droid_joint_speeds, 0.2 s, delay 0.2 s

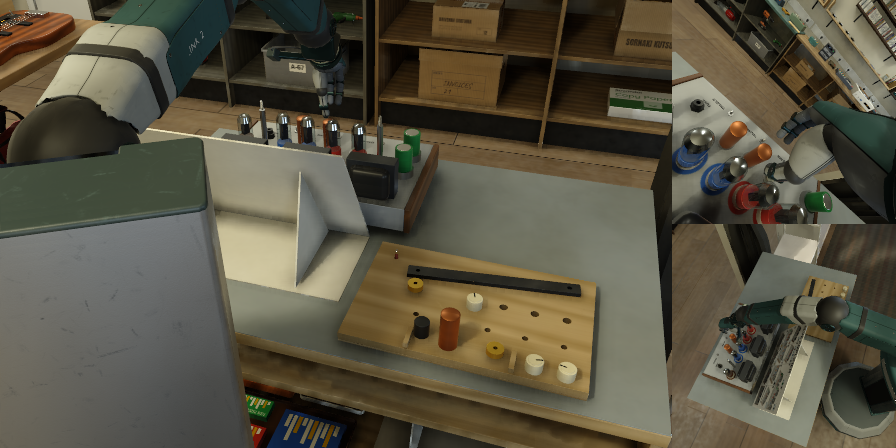R joints 29 69 57 16 0, 727 -352 175, 1 -1 -100, 88 -48 1, 43, tips 15 18 124, 24 76 126, 7 76 125. Torso joints 789. Base. Camera -492 -138 767, 80 -14 -59, -20 -98 -3

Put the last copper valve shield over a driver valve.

[0.21, -0.59, 0.98, -0.36, -0.01, 0.54, 0.000, 0.000, 0.000, 0.000, 0.000, 0.000, 0.000, 0.000, 0.000, 0.000, 0.000, 0.000, 0.00]
